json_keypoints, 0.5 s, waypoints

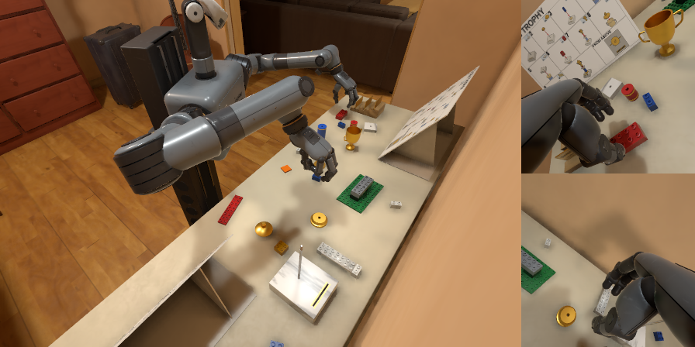R 437 -194 986, 1 0 -100, 92 -40 1, 44, tips 17 17 123, 26 77 124, 6 77 125, -13 40 66. L 487 435 838, 3 -2 -100, -92 39 -3, 47, tips 17 -15 124, 26 -78 125, 6 -79 124, -13 -41 67. Base. Camera 469 -741 1512, -24 67 -70, 96 28 -6
{"right": {"points": [436.0, -194.1, 1105.6, 408.2, -180.9, 985.3, 466.7, -206.6, 986.0], "thumb": [17.1, 16.7, 123.4], "index": [26.3, 77.1, 124.2], "middle": [5.6, 77.2, 124.6], "ring": [-13.1, 40.1, 66.4]}, "left": {"points": [483.8, 437.1, 957.6, 456.1, 447.9, 836.7, 517.7, 422.2, 838.7], "thumb": [17.1, -15.0, 123.5], "index": [26.4, -78.1, 124.6], "middle": [5.6, -78.6, 124.4], "ring": [-13.1, -40.5, 66.9]}, "base": [0.0, 0.0, 0.000]}

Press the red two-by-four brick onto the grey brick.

{"right": {"points": [436.5, -193.9, 1105.4, 408.5, -180.8, 985.2, 467.0, -206.7, 985.7], "thumb": [17.0, 16.3, 123.4], "index": [26.6, 77.0, 124.2], "middle": [5.6, 77.5, 124.3], "ring": [-13.4, 40.8, 65.6]}, "left": {"points": [485.8, 437.1, 931.4, 457.9, 447.9, 810.5, 519.9, 422.2, 812.5], "thumb": [17.2, -14.5, 123.6], "index": [26.4, -77.9, 124.7], "middle": [5.6, -77.9, 124.7], "ring": [-13.0, -40.5, 66.2]}}
